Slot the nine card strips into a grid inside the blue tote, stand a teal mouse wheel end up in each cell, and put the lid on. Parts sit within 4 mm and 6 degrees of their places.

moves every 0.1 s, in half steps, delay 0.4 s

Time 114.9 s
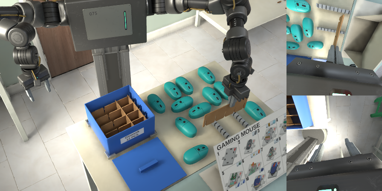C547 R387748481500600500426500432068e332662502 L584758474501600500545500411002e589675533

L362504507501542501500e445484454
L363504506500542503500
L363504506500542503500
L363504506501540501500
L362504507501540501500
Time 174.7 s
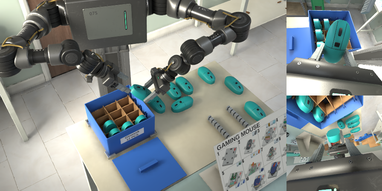C547 R480746493568572513482499598068e371691472 L495766495431571486481500598060e596704536

hold
hold
R514522500501498499500
R531542502
R543554507
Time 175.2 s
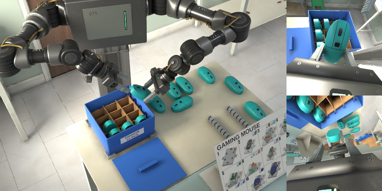C547 R479746493569572513482499598068e371691473 L495766495431571487481500598060e596704536

R544548509
R530532506 L500500500
R513514504499500499460
R501502501499500499460
R499500501500500500460
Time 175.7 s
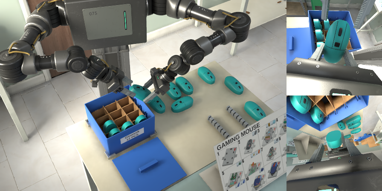C547 R485754493569571514481499598068e376697471 L495766495431571487481500598060e596704536

R500500500500500500460
R501500499500500500490
R500500500500500500490
R500498500500500500490 L499500501500500500519
hold
